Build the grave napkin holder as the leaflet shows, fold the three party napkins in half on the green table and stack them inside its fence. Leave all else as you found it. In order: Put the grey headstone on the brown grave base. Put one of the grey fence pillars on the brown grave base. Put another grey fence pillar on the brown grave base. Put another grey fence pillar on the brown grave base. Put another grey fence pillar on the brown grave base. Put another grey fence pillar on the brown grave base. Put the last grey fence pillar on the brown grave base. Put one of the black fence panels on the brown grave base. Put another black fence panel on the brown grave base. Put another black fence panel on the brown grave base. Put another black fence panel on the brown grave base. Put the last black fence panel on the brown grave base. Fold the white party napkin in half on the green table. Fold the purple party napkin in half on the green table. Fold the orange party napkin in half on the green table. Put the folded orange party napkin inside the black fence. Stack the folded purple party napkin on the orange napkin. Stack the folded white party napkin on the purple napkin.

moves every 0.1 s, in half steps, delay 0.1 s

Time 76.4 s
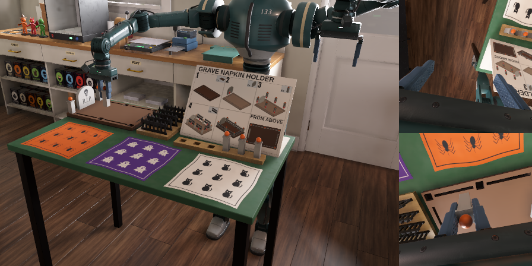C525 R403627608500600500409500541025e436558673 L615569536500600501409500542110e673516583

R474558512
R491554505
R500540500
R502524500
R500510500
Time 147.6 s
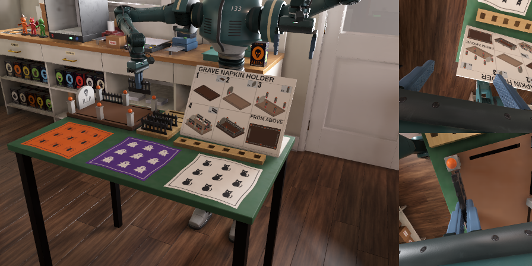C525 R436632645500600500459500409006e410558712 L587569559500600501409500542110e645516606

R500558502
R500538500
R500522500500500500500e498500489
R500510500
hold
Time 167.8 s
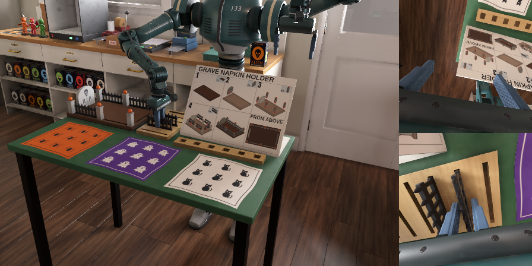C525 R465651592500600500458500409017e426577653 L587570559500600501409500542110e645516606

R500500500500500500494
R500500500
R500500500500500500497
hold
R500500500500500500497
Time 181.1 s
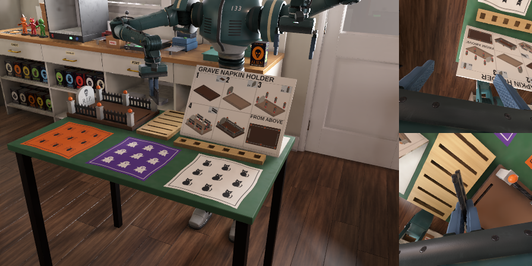C525 R456623609500600500407500464007e413565671 L587570559500600501409500542110e645516606

R480500511500536500500
R480498511500536500500e493492517
R478500511500534500500
R478500511500534500500
R478500511500536500500
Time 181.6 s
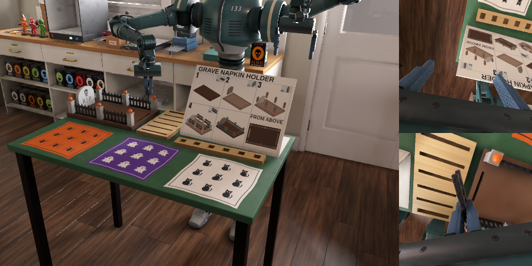C525 R451623612500600500400500497007e411564676 L587570559500600501409500542110e645516606

R480500511500534502500
R482502509500534502500
R485504508500534500500
R485506508500534500500
R484514510500530500500
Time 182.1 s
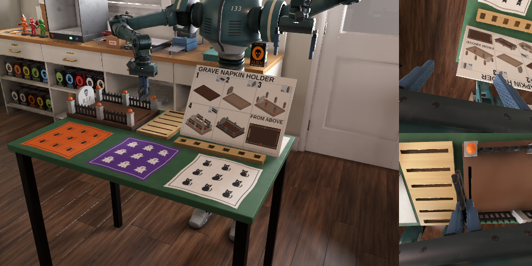C525 R446624615500600500403500526007e411565680 L587569559500600501409500542110e645516606

R482526511500526500500
R487552508500516500500
R491572505
R497572504
R500556502e505514497
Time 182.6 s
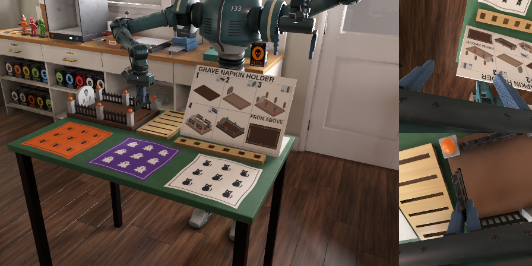C525 R443638617500600501409500541007e411570683 L586570559500600501409500542110e645516606

R500538500
R500522498
R500510500
R500502500
hold
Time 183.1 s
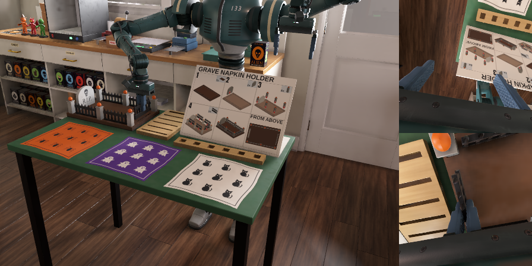C525 R443644617500600500409500541007e412571682 L587570559500600501409500542110e645516606

hold
R502504500
R506508501
R506512501
R504512501
R500510500
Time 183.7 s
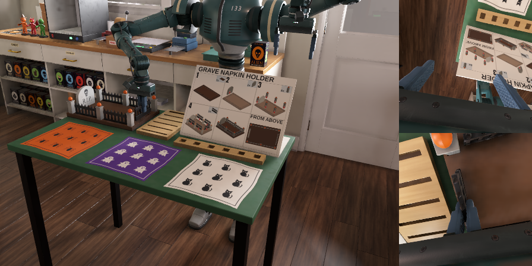C525 R444646617500600500409500541007e412572682 L587570559500600501409500542110e645516606

R500506500
R500506500
R502508500
R500510500
R500510500
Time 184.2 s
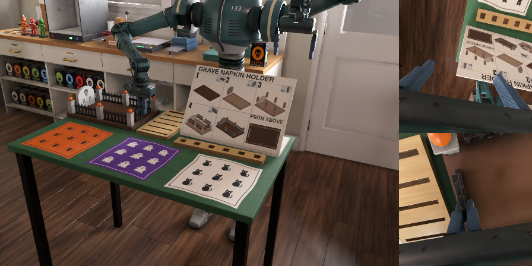C525 R444649617500600500409500541007e412573682 L587570559500600501409500542110e645516606

R500512500
R500512500
R500510500
R500506500
R500506502
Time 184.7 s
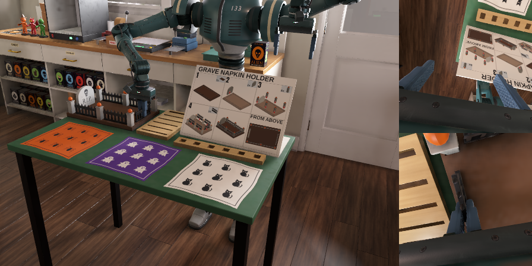C525 R444651617500600500409500541007e413574682 L587569559500600501409500542110e645516606

hold
hold
R500502502502500500522
R500500502
hold
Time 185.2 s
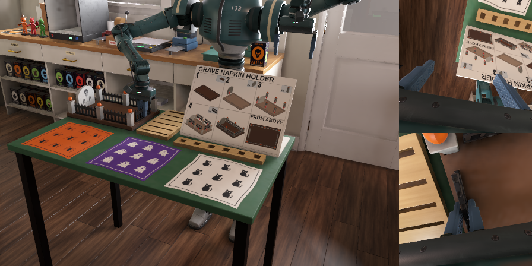C525 R444651617499600500409499541022e413574682 L586570559500600501409500542110e645516606

hold
hold
hold
hold
hold
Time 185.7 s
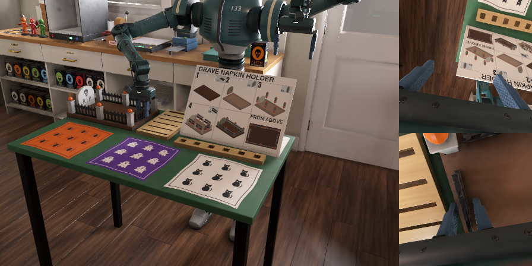C525 R444651617499600500409499541029e413574682 L587569559500600501409500542110e645516606

R500494500
R500486500
R500474500
R500462498
R500452498
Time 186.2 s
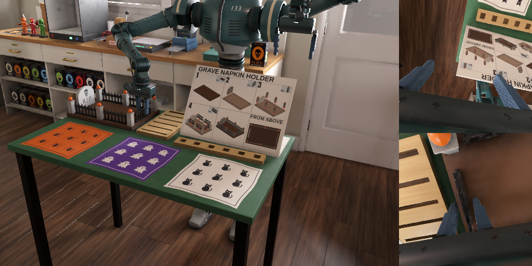C525 R444645617499600500409499541029e412572682 L587569559500600501409500542110e645516606

R500446500500500498500
R500444500
R500444498
R500450500
R500458500
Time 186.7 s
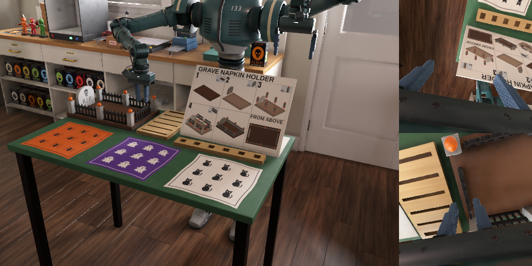C525 R444631617500600500409500541029e410567684 L587570559500600501409500542110e645516606

R500470500e496484499
R500482500e496484499
R500492500e498492500
hold
hold
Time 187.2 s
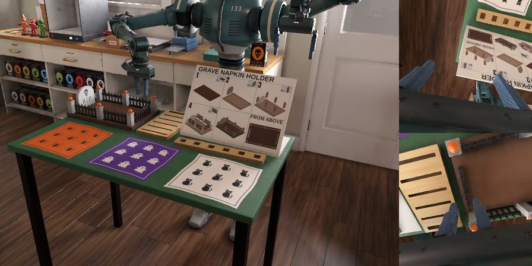C525 R444626617500600500409500541029e410564684 L587569559500600501409500542110e645516606

hold
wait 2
R500494500500500500517 L495500503500500500460
R502484502 L489502508500500500460
R501470504 L479502515500500500460
R503456507 L470504524500500500460
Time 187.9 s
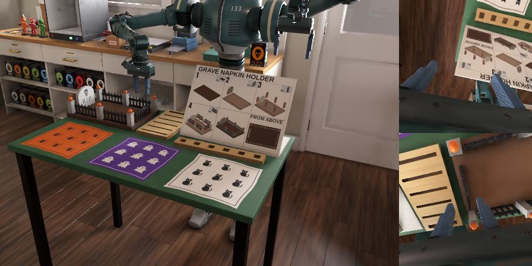C525 R444623617500600500409500540046e410563684 L584570561500600501409500542091e644515606

R505438507498502500500 L459504532500500500460
R507426509 L450506537500500500463
R506422511 L445506540
R508420511 L445506542
R510420512 L445504542
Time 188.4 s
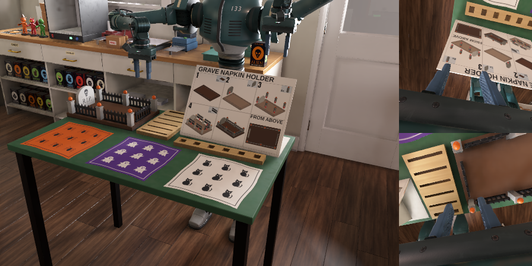C525 R446603620500600499409500541046e409557685 L571571571501600501409500542046e637508604

R513422510 L445504540500500502500
R523426510 L445506540
R537430508502502500500e502470474 L445506540
R552440506e506470464 L445506540e458478485
R562452506e508464461 L445506540e461496476
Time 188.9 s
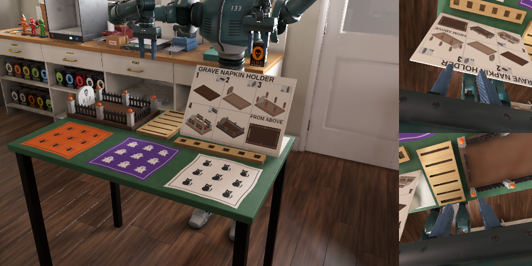C525 R454584623500600500409500542046e409550680 L556572581500600500409500542045e626499601

R568460505500500498500e513460457 L445506540e462506470
R568462503e515464454 L447506538e461508467
R560470503e517472456 L456504534500502502500e464510470
R548478504500502500500e515470468 L465504527e472510475
R532486501e511472481 L477502519e479510480
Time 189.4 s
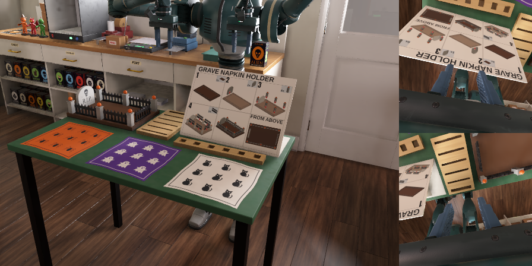C525 R471575624500600500409500543046e413540669 L543574591500600500410500543045e616501594

R520490501e507478493 L486502512500500500500e488508488
L493500505e493506493
hold
hold
hold
hold
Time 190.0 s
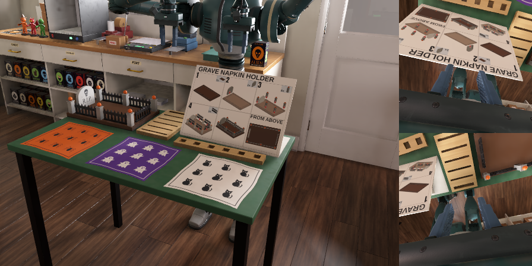C525 R473574624500600500410500543046e414537668 L541574592500600500410500543045e614502592

hold
B500502500
B499505500
B498509500
B497512500
B497515500
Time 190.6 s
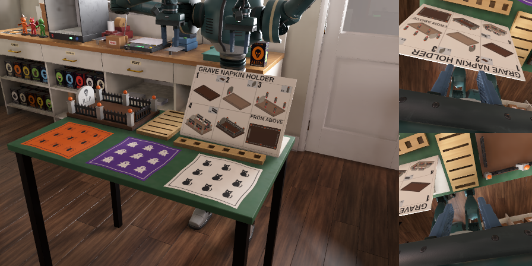C525 R476574624500600500410500543046e417537667 L545574592500600500410500543045e618502591

B496518500
B496521500
B495524500
B494527500
B494530500
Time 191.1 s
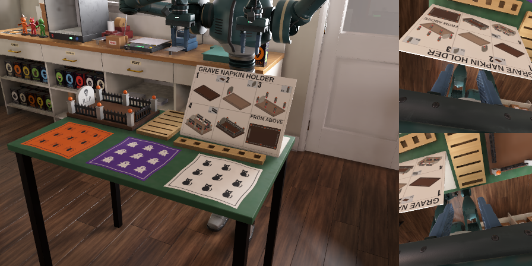C525 R488574621500600500410500543046e429537664 L556574589500600500410500543045e630502588

L500500500 B494532500
B493533500
B492535500
B492537500
B492538500
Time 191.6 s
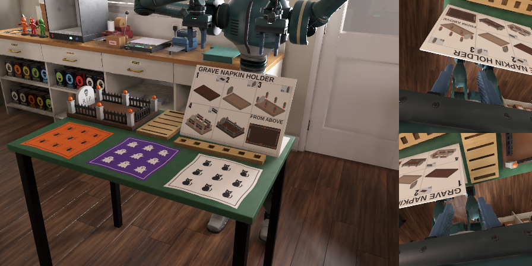C525 R506574617500600500410500543046e448537660 L575574585500600500410500543045e648502584

B492538500
B492539500
B492540500
B492539500
B492538500
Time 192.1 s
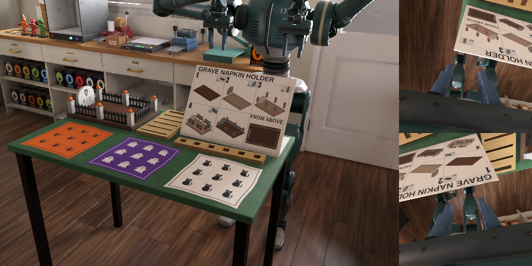C525 R528574611500600500410500543046e468537655 L596574579500600500410500543045e669502579

B492538500
R500500500 B492537500
B492536500
B493534500
B493532500
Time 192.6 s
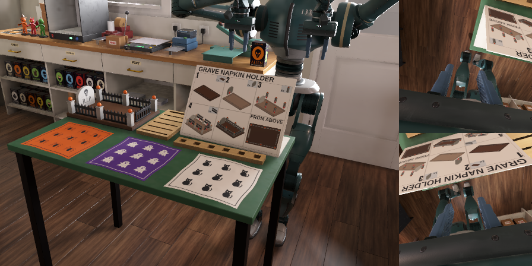C525 R548574607500600500410500543046e488537650 L616574575500600500410500543045e689502574

B494530500
B494528500
B495525500
B495522500
B496519500
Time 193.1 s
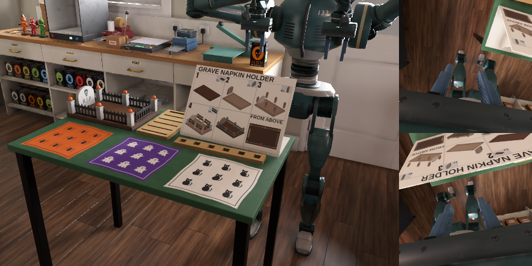C525 R562574603500600500410500543046e503537647 L630574571500600500410500543045e703502571

B496517500
B497513500
B498510500
B499506500
hold
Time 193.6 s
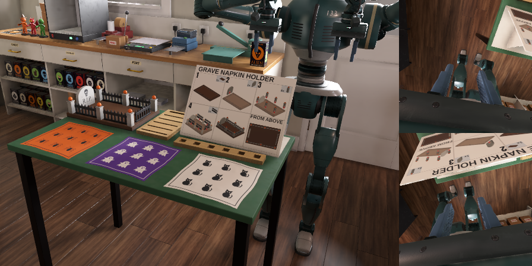C525 R568574602500600500410500543046e509537645 L636574570500600500410500543045e710502569

B500501499
B500503496
B500506491
B500508487
B500511484
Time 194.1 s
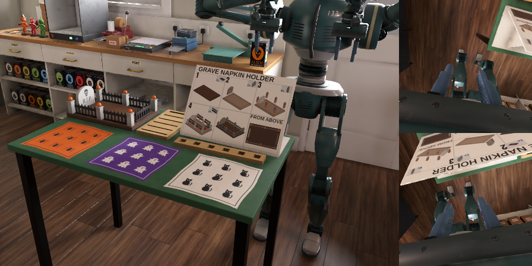C525 R569574602500600500411500545046e511537647 L636574569500600500411500545045e709502567

B500513480
B500515476
B501517472
B501520469
B501522466
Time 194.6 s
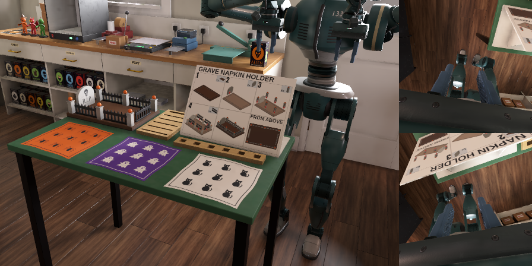C525 R571574605500600500415500553046e518537655 L635574565500600500415500553045e708502556

B501524463
B501526459
B501527456
B501529453
B501531451
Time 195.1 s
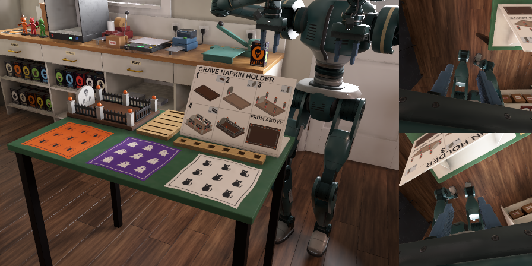C525 R576574609500600500425500566046e531537667 L633574560500600500425500566045e703502539

B501533449
B502534446
B502535444
B502536442
B502537441
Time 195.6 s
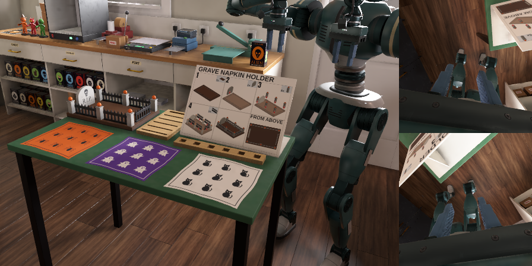C525 R583574613500600500440500580046e550537679 L628574554500600500440500580045e693502519

B502539439
B502539438
B502540437
B503540437
B503540436
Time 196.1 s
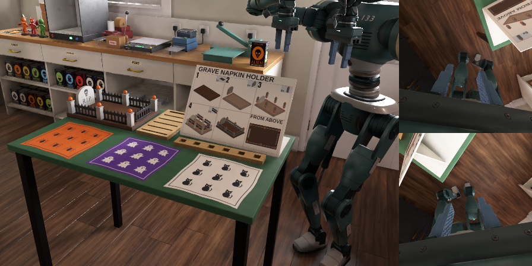C525 R591574616500600500460500592046e575537688 L622574547500600500460500592045e677502499

B502540436
B502540436
B502540437
B502540437
B502540437
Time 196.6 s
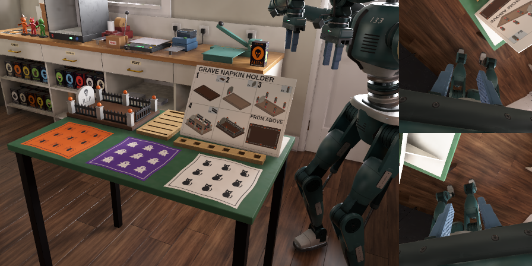C525 R601574617500600500483500599046e602537690 L614574543500600500483500599045e655502483

B503539439
B503538440
B502537441
B501536443
B501535445
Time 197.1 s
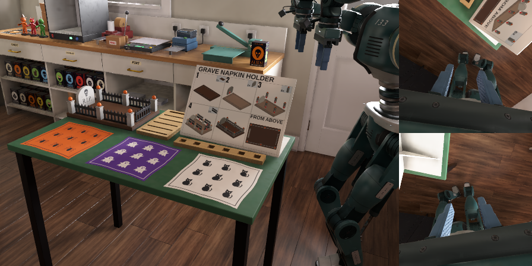C525 R609574616500600500506500600046e627537687 L605574540500600500505500600045e632502472

B502533447
B502532449
B502531451
B501529454
B501527457
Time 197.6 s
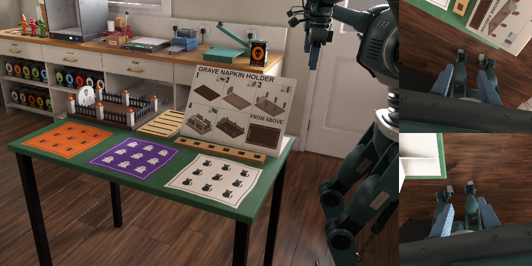C525 R616574613500600500524500597046e647537679 L598574540500600500524500597045e612502468

B501525460
B501523463
B500521467
B500519471
B500517474
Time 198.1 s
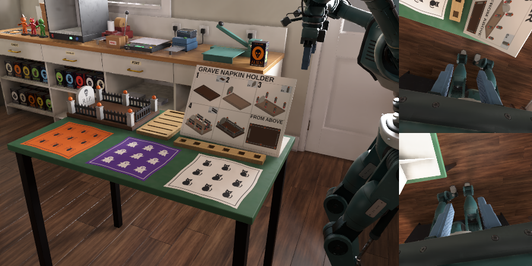C525 R621574610500600500537500593046e660537672 L593574540500600500537500593045e597502467

B501514477
B501512481
B500509485
B500507489
B500505492
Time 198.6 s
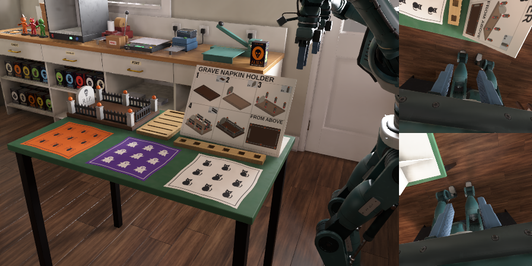C525 R623574609500600500543500590046e666537668 L590574541500600500543500590045e589502468

hold
B500501499
B500503500
B500506500
B500508500
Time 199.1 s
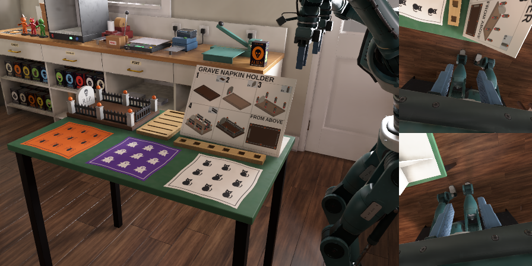C525 R622574608500600500544500590046e666537666 L590574540500600500544500590045e588502467

B500511500
B500514500
B500516500
B500518500
B500521500
